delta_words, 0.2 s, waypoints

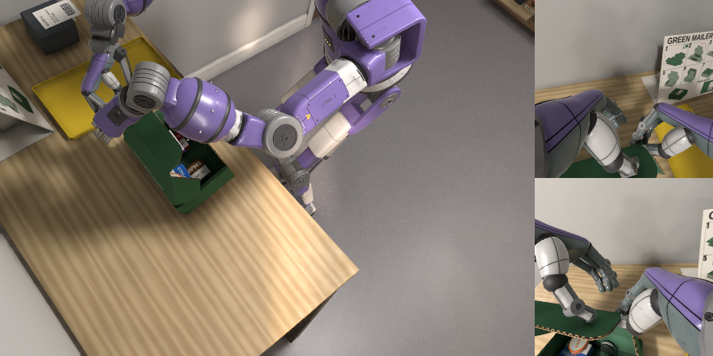R -223 991 709, 54 73 -42, -78 24 -58, 0, tips 14 37 124, 22 48 125, 4 52 125, -13 49 121. L -216 951 680, -4 78 62, 70 -42 57, 58, tips 14 -9 123, 21 -82 126, 4 -82 126, -13 -83 122. Base. Camera 1201, 11 87 49, 99 -13 0

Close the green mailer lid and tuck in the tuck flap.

R down 3 tipaway 1 tipright 1t510539479i497482491m501495498r502493496 L left 3 down 2 near 1 tipaway 0 open 1t496500500i500500500m500500500r500500500 B500500500
